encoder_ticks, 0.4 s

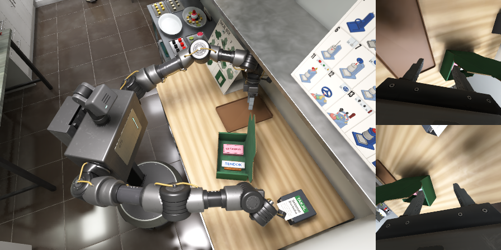R joints 108 4 -137 36 -49 68 -41, 712 -139 177, -4 42 -91, 9 -90 -42, 72. L joints 113 31 -132 51 -64 56 -57, 660 366 177, 4 -42 -91, 9 -90 42, 71. Torso joints 697. Base. Camera 582 -426 1183, -19 51 -84, 97 22 -9
3274,2089,484,2456,1496,2820,1584,72,3335,2400,545,2627,1323,2690,1396,71,697,0,0,2048

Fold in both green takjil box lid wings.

3271,2067,494,2451,1497,2815,1600,72,3330,2395,573,2643,1322,2666,1419,71,697,0,0,2048
